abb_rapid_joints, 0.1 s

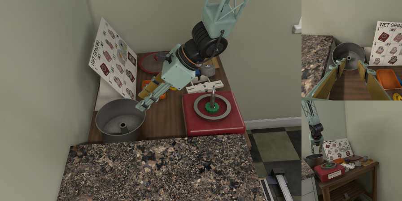R joints -39 48 112 115 30 28, 614 674 188, 9 66 -75, 99 -15 -1, 52. Torso joints 242. Camera -89 592 850, 72 6 -69, -1 -100 -10
MoveAbsJ [-39.1,48.4,112.2,114.7,30.2,27.9], vmax, fine, tool0;
g_MoveTo 51.9;
Set_torso [242.1];

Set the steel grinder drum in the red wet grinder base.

MoveAbsJ [-41.0,51.6,107.0,110.3,31.4,30.8], vmax, fine, tool0;
